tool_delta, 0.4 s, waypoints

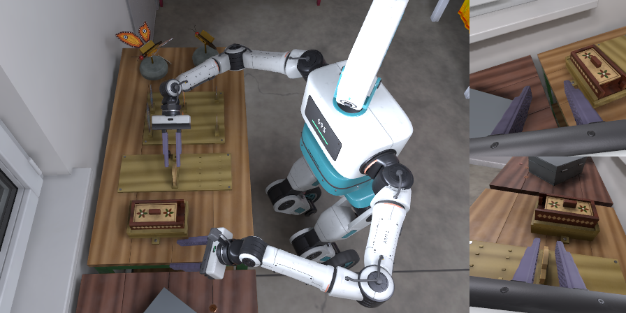R -198 1212 746, 3 58 -82, -100 0 -3, 29. L -144 1147 398, -79 59 17, 21 0 98, 60. Base. Camera 1317, 1 84 54, 100 -2 0

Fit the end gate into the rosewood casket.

R472500520501500500500 L499500500500500500500 B500500500
